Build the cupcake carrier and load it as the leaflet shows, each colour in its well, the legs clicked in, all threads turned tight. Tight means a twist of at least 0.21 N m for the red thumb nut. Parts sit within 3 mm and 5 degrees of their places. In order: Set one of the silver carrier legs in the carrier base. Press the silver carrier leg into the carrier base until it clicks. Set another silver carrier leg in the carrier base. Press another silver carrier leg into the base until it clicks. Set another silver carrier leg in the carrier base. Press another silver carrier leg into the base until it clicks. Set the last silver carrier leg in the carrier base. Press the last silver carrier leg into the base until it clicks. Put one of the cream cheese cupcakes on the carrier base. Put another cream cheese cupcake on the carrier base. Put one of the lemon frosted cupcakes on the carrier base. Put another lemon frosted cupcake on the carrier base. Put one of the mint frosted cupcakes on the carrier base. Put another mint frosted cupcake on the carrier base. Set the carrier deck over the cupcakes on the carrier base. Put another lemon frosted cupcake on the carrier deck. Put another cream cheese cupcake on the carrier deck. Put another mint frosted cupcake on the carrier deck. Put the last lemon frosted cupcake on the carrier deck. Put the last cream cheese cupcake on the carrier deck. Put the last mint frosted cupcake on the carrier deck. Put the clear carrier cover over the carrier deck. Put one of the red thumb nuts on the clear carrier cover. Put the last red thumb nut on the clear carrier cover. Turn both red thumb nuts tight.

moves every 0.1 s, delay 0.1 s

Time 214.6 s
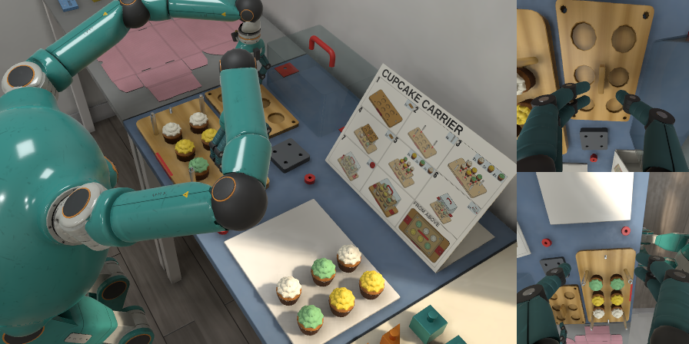C547 R490717459500600500414500449094t500444646i512555647m488555646e491669386 L494743558500600501586500551032t500525646i512476647m488476647e419686562

L500530501t500489500i500512500m500512500
L499527500t500494497i500505498m500505498
L500522500t500497500i500503500m500503500
L500513501t500494497i500505498m500505498
L500505500t500493498
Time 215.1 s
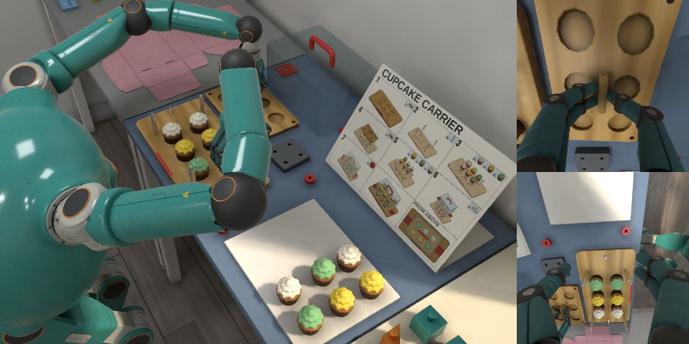C547 R490716459500600500414500449094t500444646i512555647m488555646e491669386 L494757558500600500586500551009t500513645i512486647m488486647e420692563

Lt500493497i500506498m500507498
Lt500492497i500507498m500507498
Lt500491497
Lt500491496i500508497m500508497
Lt500490496
L500498500t500489495i500509496m500509496
L500484500t500488495m500510496
L500467500i500510496
L501454500t500487494i500511496m500511496
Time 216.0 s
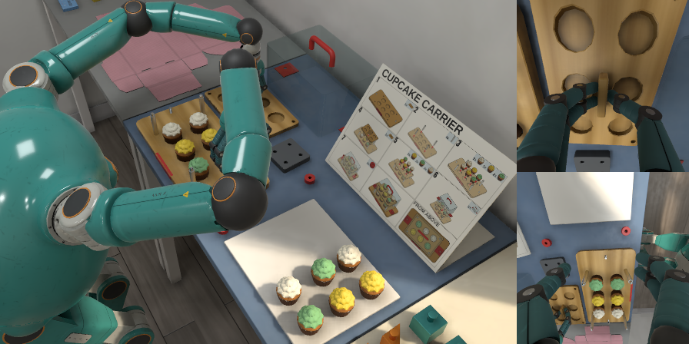C547 R490717459500600500414500449094t500444646i512555647m488555646e491669386 L494754558500600501586500551007t500512645i512488646m488488646e419689563

L500448500t500486493m500512495
L501447500t500485493i500512495
L501448500
L499450498t500484492i500513494m500513494
L497453495t500483492i500514494m500514494
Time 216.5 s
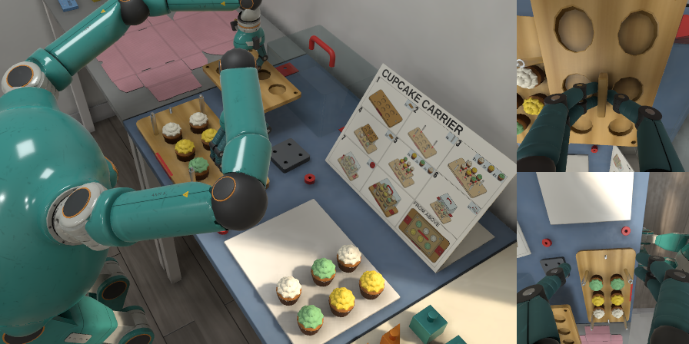C547 R490717459500600500414500449094t500444646i512555647m488555646e491669386 L494726558500600500586499551007t500512645i512488646m488488646e420678558

L488469483
L478487470e480482511
L472501464
L470508462499500500500
L470512461
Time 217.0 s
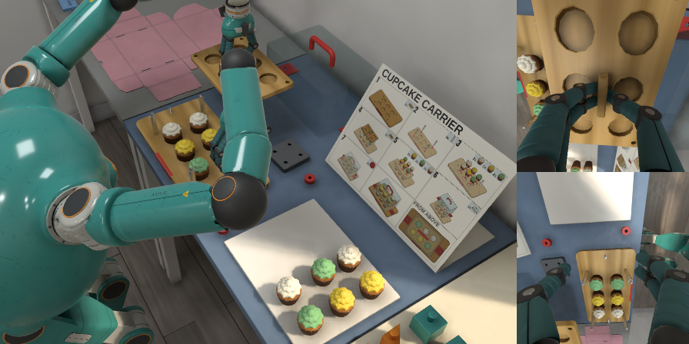C547 R490716459500600500414500449094t500444646i512555647m488555646e491669386 L484717545501600501586499551006t500511645i512488646m488488646e411670562

L471511461
L471510460
L471510460
L471511462
L473512463e498494498
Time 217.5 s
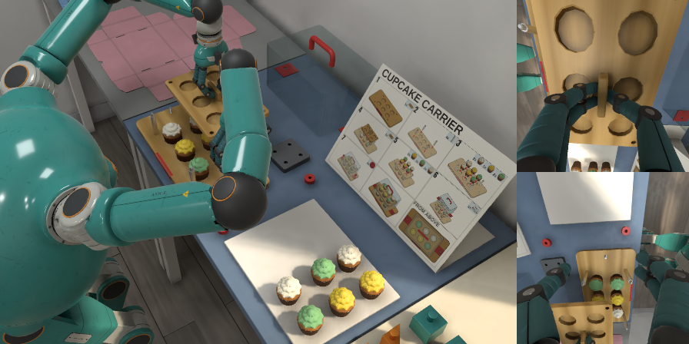C547 R490717459500600500414500449094t500444646i512555647m488555646e491669386 L468724523501600501586499551006t500511645i512488646m488488646e406668565

L478515470
L484517479
L492512489
hold
L500499500
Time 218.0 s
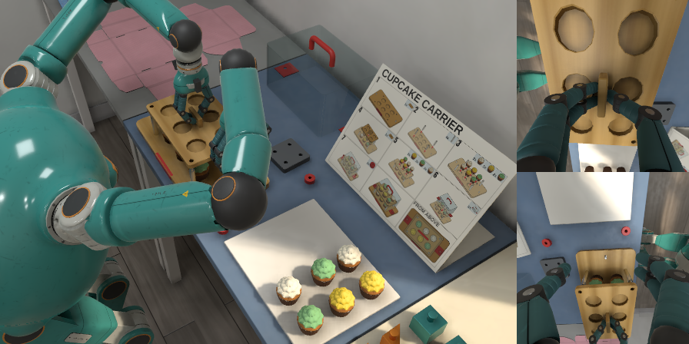C547 R490717459500600500414500449094t500444646i512555647m488555646e491669386 L459731512501600500586499551006t500511645i512488646m488488646e406668565

hold
L500499500500500501500
L500500500500500502500
L499501499499500503500
L499504499
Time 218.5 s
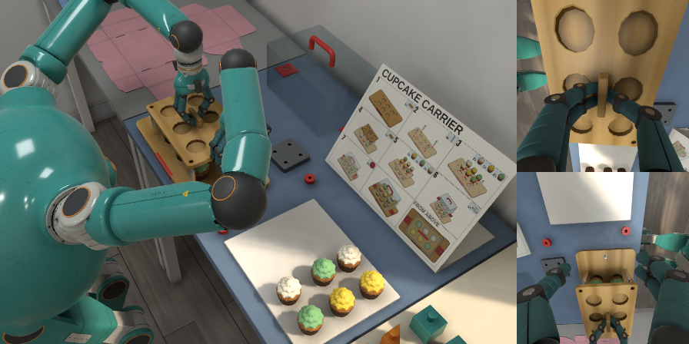C547 R490717459500600500414500449094t500444646i512555647m488555646e491669386 L459731512499600500586501551006t500511645i512488646m488488646e407669564

L499507499
L500508500
L500507500
L500504500
hold
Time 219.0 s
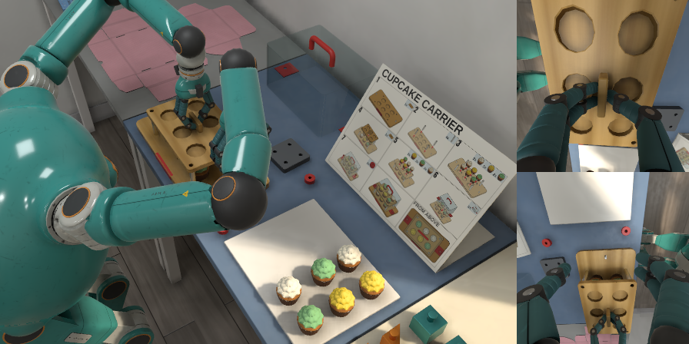C547 R490717459500600500414500449094t500444646i512555647m488555646e491669386 L459735511497600499586503551006t500511645i512488646m488488646e408670565

hold
R510505487500504500500 L500500500t500492496i500507497m500507497
R521509473500508500500 Lt500501500i500501500m500501500
R529513463500512500500 Lt500502500i500499500m500499500
R532514459500514500500 Lt500502500i500497500m500497500
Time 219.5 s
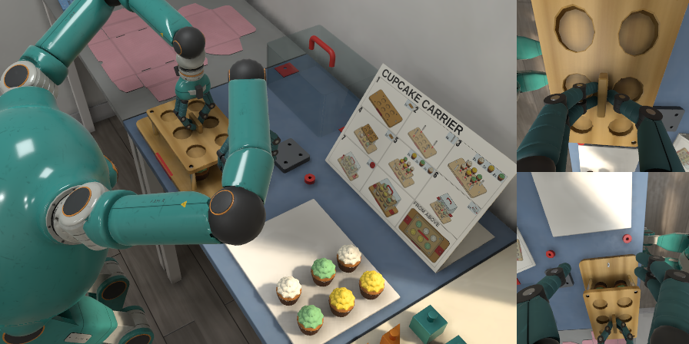C547 R498720449500600500409500459094t500444646i512555647m488555646e490673377 L459735511498600499586503551010t500513645i512487647m488487647e408670565

R533515458500514500500 Lt500503500i500496500m500496500
R533515458499514500500 L500497501t500508500i500492500m500492500
R533515457499514500500 L500484503t500514500i500487500m500487500
R532515457499514499500 L500471508
R532514458500514499500 L499472524
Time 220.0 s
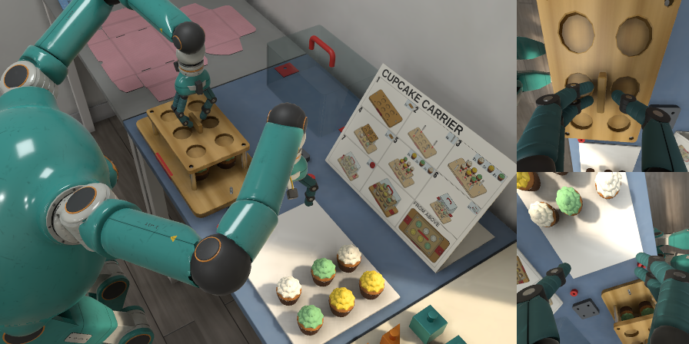C547 R514728429499600500402499481094t500444646i512555647m488555646e485679363 L459731512498600499586502551030t500524645i512477647m488476647e407669565

R533514458500514499500 L499481542
R533515459499514500500 L499489551e474502517
R533515458499514500500 L498494553501500499500e474503516
R532515457500514499500 L498495553501500499500e476505515
R531515459500513499500 L498495553
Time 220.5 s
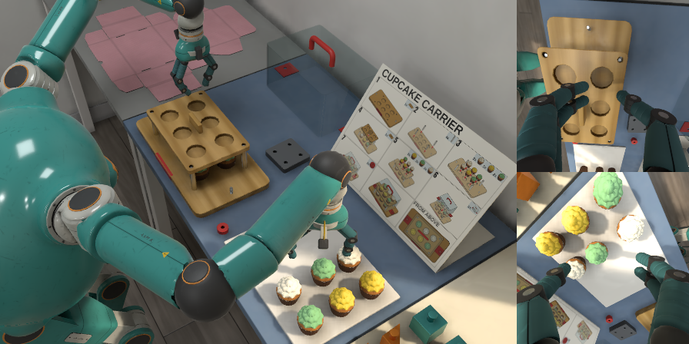C547 R533737403500600500401500511094t500444646i512555647m488555646e478684354 L458722539499600499586501551039t500528645i512472647m488472647e393669574

R527513466500511499500 L499496553
R521511474499509499500 L499496553
R511506485499505500500 L498496553
L498495553
L499495553501500499500
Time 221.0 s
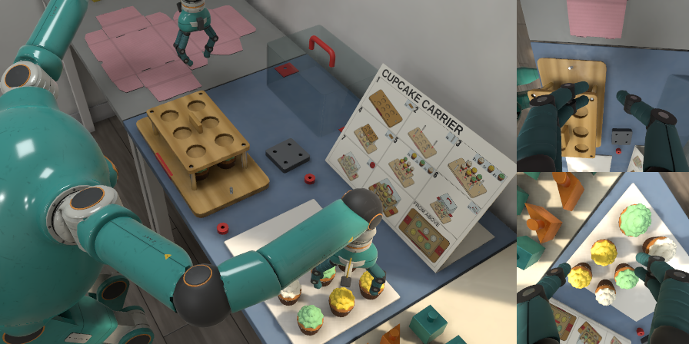C547 R542741391499600500403500524094t500444646i512555647m488555646e479685353 L458720568498600499586502551039t500528645i512472647m488472647e385674579

L499496553
L498496553e500501500
L499496553
L499494552
L499495551501500499500
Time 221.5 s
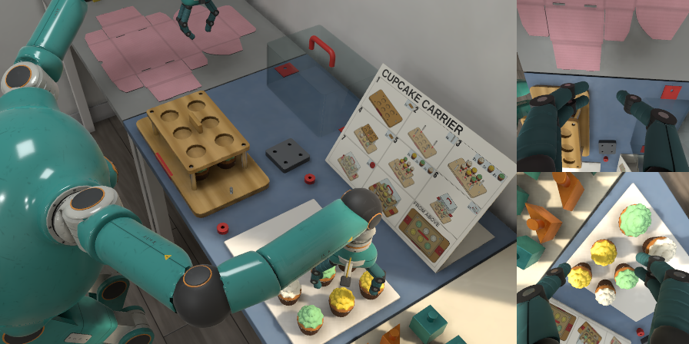C547 R542741391500600500403500524094t500444646i512555647m488555646e479685353 L457717597499600499586501551039t500528645i512472647m488472647e387676579

L499497544
L499497533
L500498518
hold
hold
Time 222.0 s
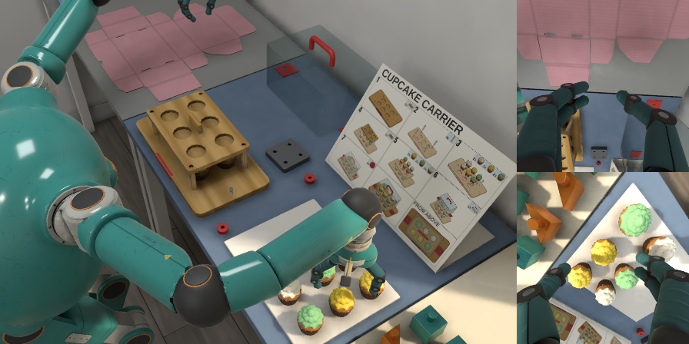C547 R542741391500600500403500524094t500444646i512555647m488555646e479685353 L457716612500600499586500551039t500528645i512472647m488472647e394677577

hold
R501516499t500506500i500496500m500495500
R501531498t500514500i500488500m500488500
R501534499i500488500m500488500
R501529499i500488500m500488500
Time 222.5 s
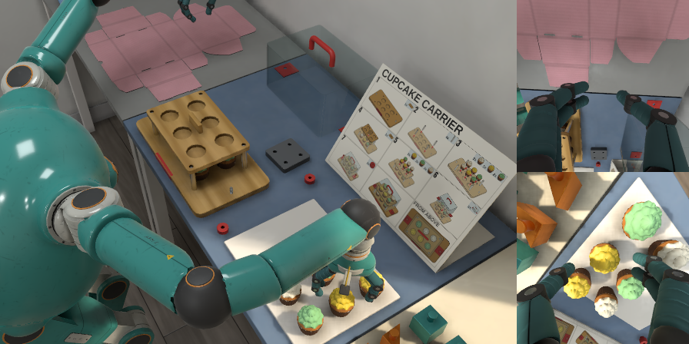C547 R542749391500600499403500524077t500453646i512548647m488547646e479686353 L457716612500600500586500551039t500528645i512472647m488472647e394677577

R500520500i500488500m500488500
R500510500t500503500i500488500m500488500
R500503500t500505500i500488500m500488500
Rt500511500i500494500m500495500
Rt500512500i500495500m500495500
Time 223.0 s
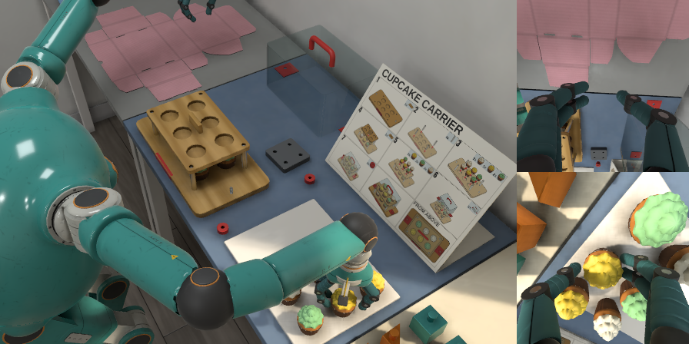C547 R542757391500600500403500524050t500463646i512530647m488530647e480687353 L457716612500600500586500551039t500528645i512472647m488472647e394677577

R500497500t500501500i500499500m500499500
R499484501t500501499i500495499m500495499
R497469504t500502499i500493499m500494499
R490461512500501499500t500505499m500494499
R482461522500502500500t500506499
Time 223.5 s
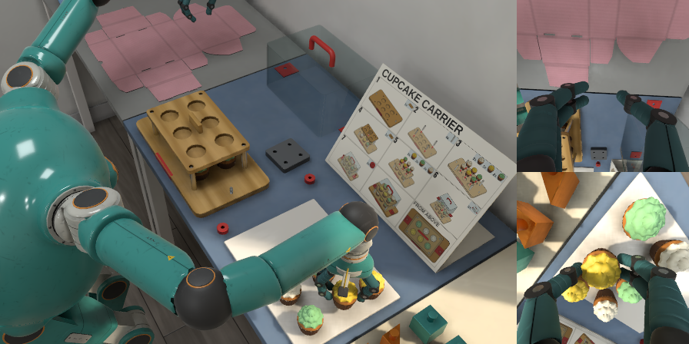C547 R540746393500600500403501524046t500464646i512527647m488527646e478686353 L457716612500600500586500551039t500528645i512472647m488472647e394677577

R475469531500503500500
R471479537500503500500t500506499
R468488540500503501500
R467492541501503501500
R467493541501503501500
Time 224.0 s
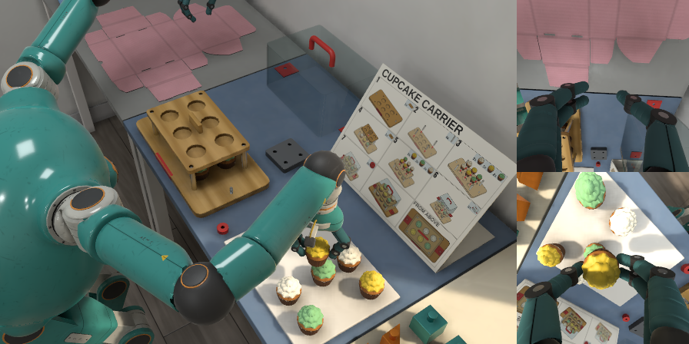C547 R526735411501600499404501529045t500465645i512527647m488527646e479684354 L457716612500600500586500551039t500528645i512472647m488472647e394677577

R467493541501503501500e510493515
R468494541500503500500
R467493541500503500500t500505499i500496499m500495499
R467494541501503501500
R467494541501503501500
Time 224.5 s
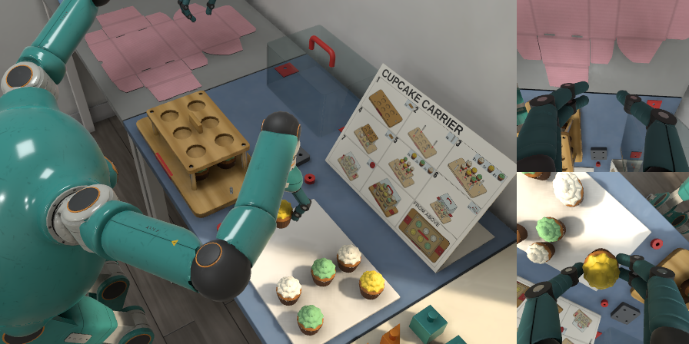C547 R507731435501600500406501535043t500466645i512526646m488526646e486681365 L457716612500600500586500551039t500528645i512472647m488472647e394677577

R467494541e514490531
R467493541500502501500e513488534
R467493541501503501500e512489537
R466494541501504501500e511490539
R466493541e509489542
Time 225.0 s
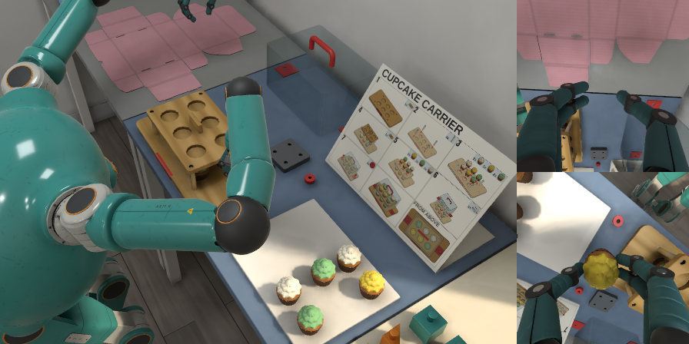C547 R489728458500600500408500540042t500467645i512526646m488526646e494675384 L457716612500600500586500551039t500528645i512472647m488472647e394677577

R467493541500503501500e506488545
R467493541500503501500e502487547
R467494540500503500500
R466494540501503500500
R467494541501503501500
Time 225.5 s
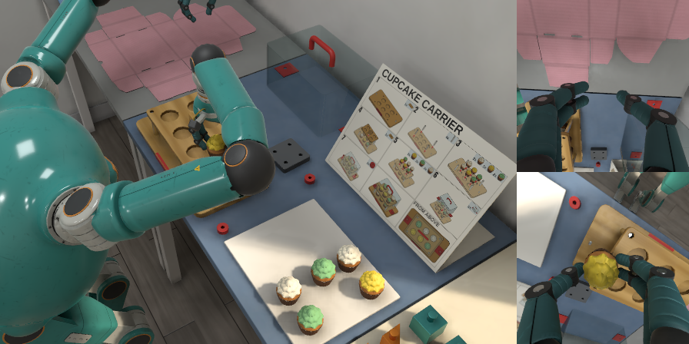C547 R473724478501600499411501545042t500467645i512525646m488526646e495670405 L457716612500600500586500551039t500528645i512472647m488472647e394677577

R467494541501503501500e488489547
R467495540500503500500e484488546
R467500539500503500500e484494545
R470508536e485500542
R481519523501501501500e492506527
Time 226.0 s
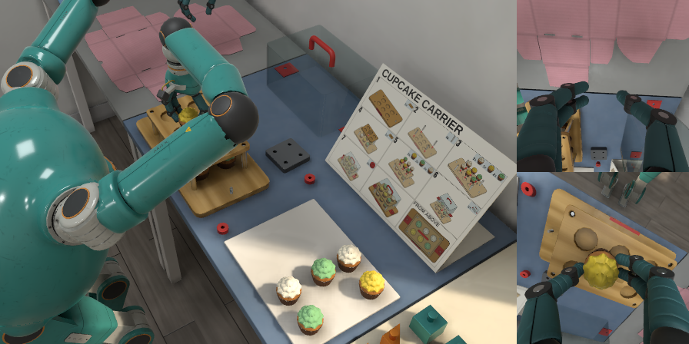C547 R454724502500600499413501550042t500467645i512525646m488526646e487665436 L457716612500600500586500551039t500528645i512472647m488472647e394677577

R492525510
R498517502
R500505500
hold
hold
R498504502
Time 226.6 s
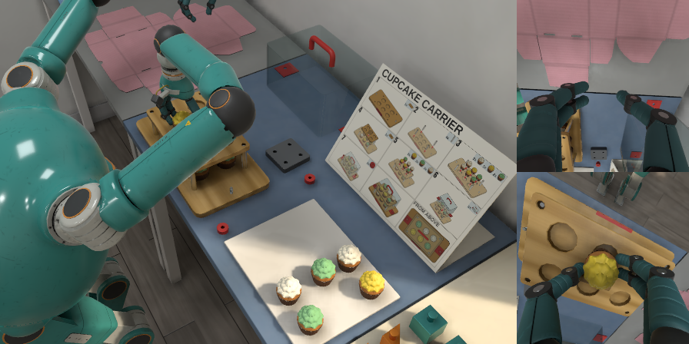C547 R452731505500600500414500550042t500467645i512525646m488525646e487668439 L457716612500600500586500551039t500528645i512472647m488472647e394677577

R497509503
R498511502
R499509501
R499506500
R500504500
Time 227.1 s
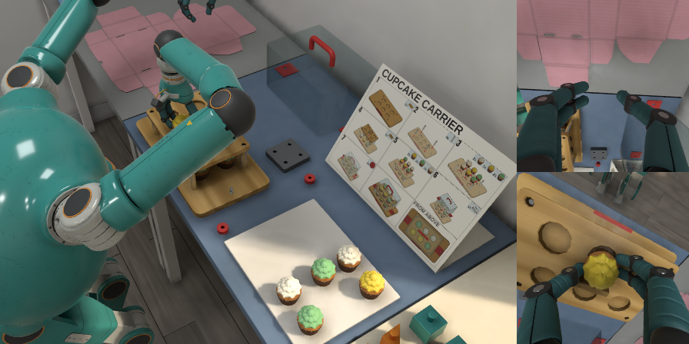C547 R451735506500600500414500550042t500467645i512525646m488525646e487670441 L457716612500600500586500551039t500528645i512472647m488472647e394677577

R500502500
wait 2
R500501500t500502500i500498500m500498500
Rt500501500i500500501m500500501
Rt500498500i500502500m500502500
R500501500t500497500i500503500m500503500
R500500500t500496500i500504500m500504500
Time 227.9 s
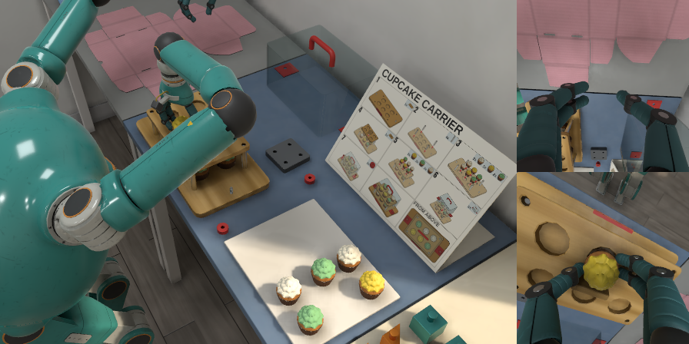C547 R451736505500600500414500550044t500466645i512526647m488527647e487671441 L457716612500600500586500551039t500528645i512472647m488472647e394677577

R500496500t500492500i500511500m500511500
R500481500t500485500i500519500m500519500
R502467498500501499500t500480500i500524500m500524500e494483493
R510462491500503499500t500486500e497481484
R520465483500506500500t500493500e503486475
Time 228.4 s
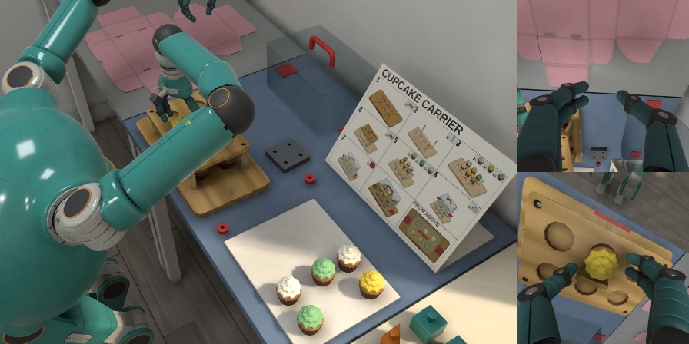C547 R452726505501600500414500551084t500447645i512548647m488549647e486665438 L457716612500600500586500551039t500528645i512472647m488472647e394677577

R531479474500510500500e510493465
R538494467499512500500i500502500e514501459
R541504464499513500500m500501500e514505456
R541508465500513500500e512508457
R541509465500512500500e510510457
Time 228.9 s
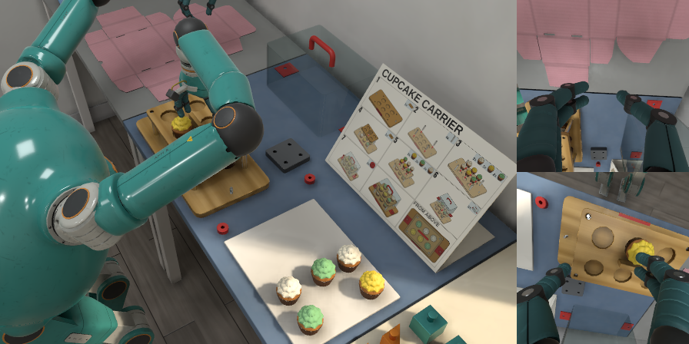C547 R470720489500600500426500568094t500444645i512555647m488555647e492665415 L457716612500600500586500551039t500528645i512472647m488472647e394677577

R541511465499512500500e508512459
R541510465499513499500e504510460
R541510465500513499500e502511461
R540510465500513500500e500511462
R540511464499513500500e498510467
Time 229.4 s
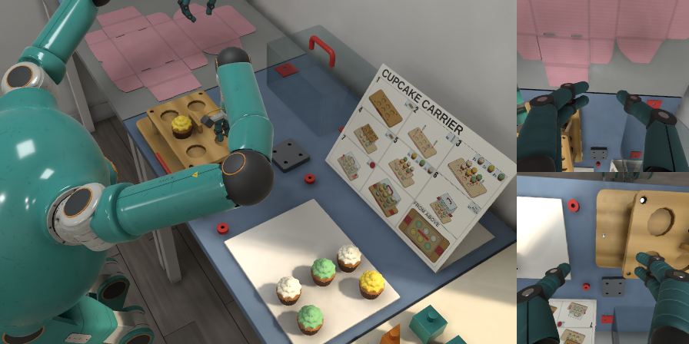C547 R492725469500600501444499583094t500444645i512555647m488555647e494672393 L457716612500600500586500551039t500528645i512472647m488472647e394677577

R541511465499512499500
R541511465500512499500
R540510465500513500500
R540510464500513500500
R540511465499512499500e494505481
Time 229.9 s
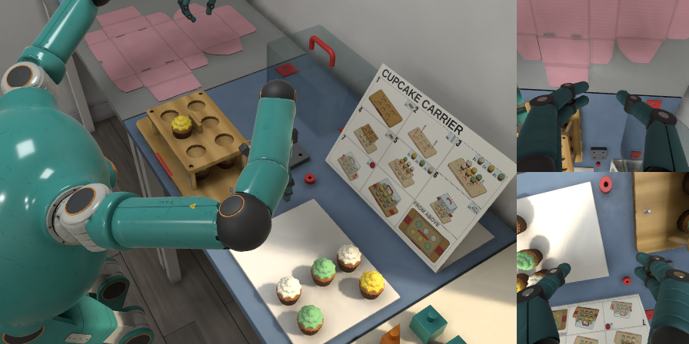C547 R513731450499600500466499594094t500444645i512555647m488555647e492678377 L457716612500600500586500551039t500528645i512472647m488472647e394677577

R540511465499512499500
R540510465500513500500
R540511464500513500500
R540511465500512499500
R539510467500512499500
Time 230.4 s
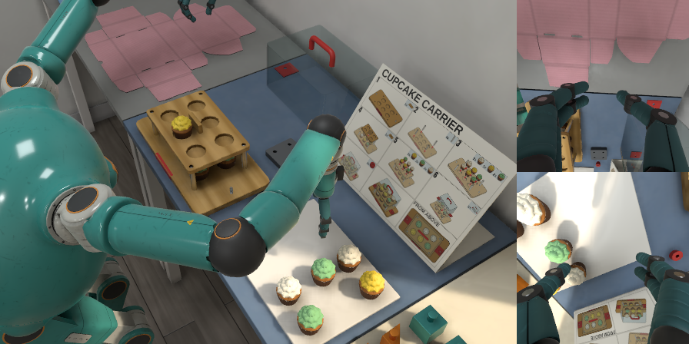C547 R535737430499600500489500599094t500444645i512555647m488555647e490682371 L457716612500600500586500551039t500528645i512472647m488472647e394677577

R533509471500511499500
R525508478499508499500
R514505488499504500500
hold
R500500500
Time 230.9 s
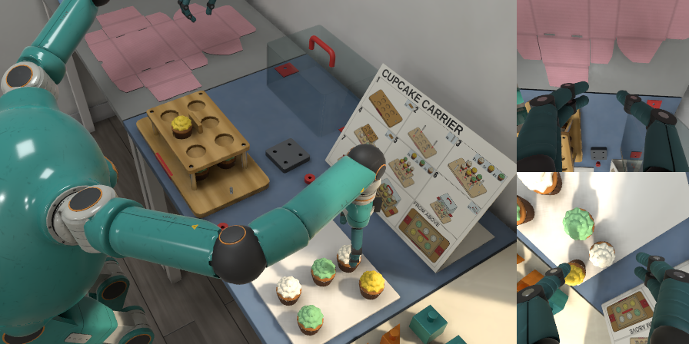C547 R548741418500600500503500600094t500444645i512555647m488555647e491684371 L457716612500600500586500551039t500528645i512472647m488472647e394677577

R499500500500500499500
hold
hold
R501515500t500505500i500497500m500496500e500499501
R501530499t500513500i500489500m500488500e501503500
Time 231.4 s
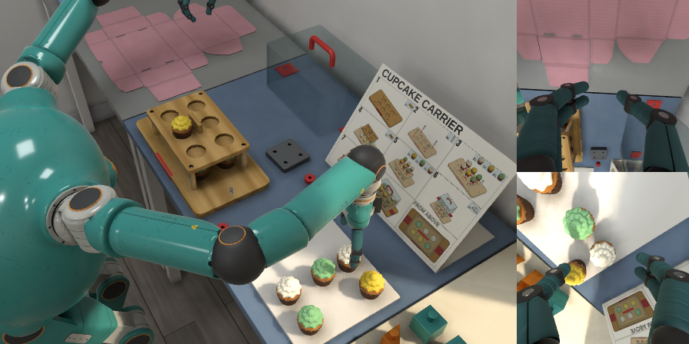C547 R548742418501600500503500600094t500444645i512555647m488555647e491684371 L457716612500600500586500551039t500528645i512472647m488472647e394677577

R501533499i500489500
R501530499i500489500m500488500
R500520500t500504500i500488500m500488500
R500510500t500503500i500488500m500488500
R500503500t500505500i500488500m500488500
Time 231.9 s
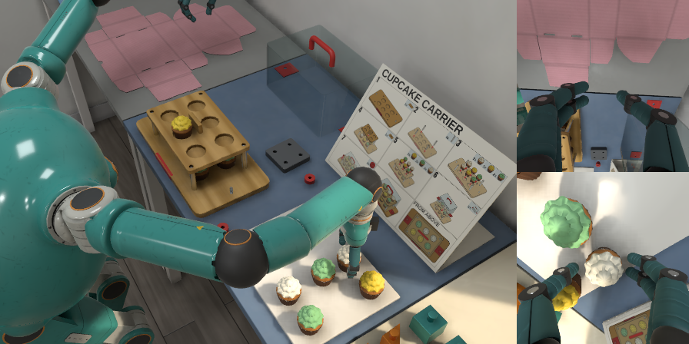C547 R549756418500600500503500600064t500457645i512539647m488538647e492687371 L457716612500600500586500551039t500528645i512472647m488472647e394677577

Rt500511500i500489500m500494500
Rt500512500i500495500m500495500
R500497500t500511500i500495500m500495500
R499484502t500500499i500496499m500496499
R495471505t500501499i500493498m500494498
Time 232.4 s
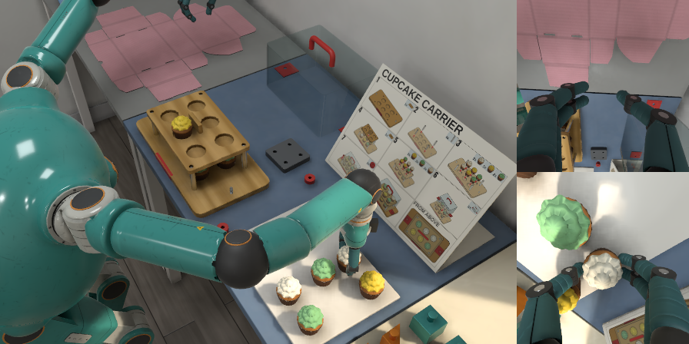C547 R549756418500600500503500600046t500467646i512530647m488530647e492687371 L457716612500600500586500551039t500528645i512472647m488472647e394677577

R485469518500499500500t500502499
R475476531t500506499i500494499m500495499
R469483538t500507499i500496500
R467488539500499501500m500497500e503491512
R467489540500498501500i500496499e504491515
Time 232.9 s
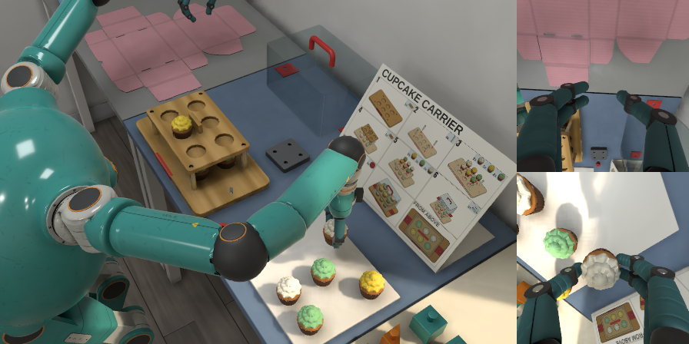C547 R537743432501600500502500600044t500465645i512527647m488527646e492682374 L457716612500600500586500551039t500528645i512472647m488472647e394677577

R467489540e504490517
R467489540500499500500
R467489540
R466489540501499501500
R466489540501498501500i500495499m500496499
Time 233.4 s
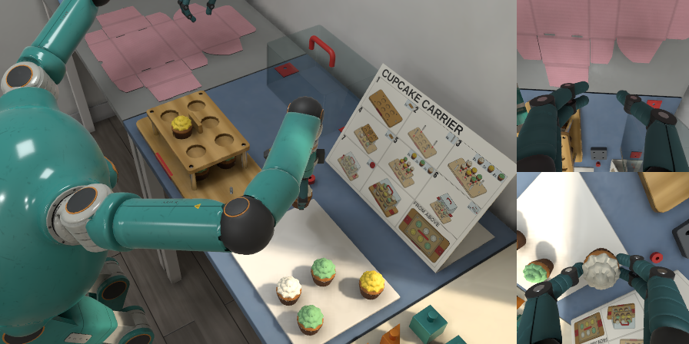C547 R519737454501600500500500600043t500466645i512526646m488527646e495678386 L457716612500600500586500551039t500528645i512472647m488472647e394677577

R467489539e503489530
R467489539500499501500
R466489540
R466490540500499500500
R467490540500498500500e497490538
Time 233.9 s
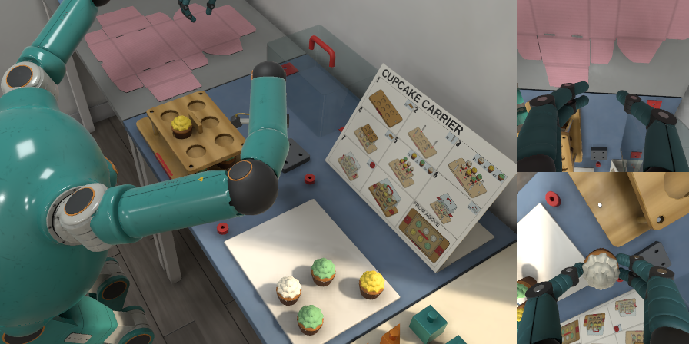C547 R501731475500600500498500600042t500467645i512526646m488526646e496673404 L457716612500600500586500551039t500528645i512472647m488472647e394677577

R467489540e494489539
R466490540501499501500e492490539
R466491539501498501500e490492540
R466491539e488493541
R466492539500499500500e485494542
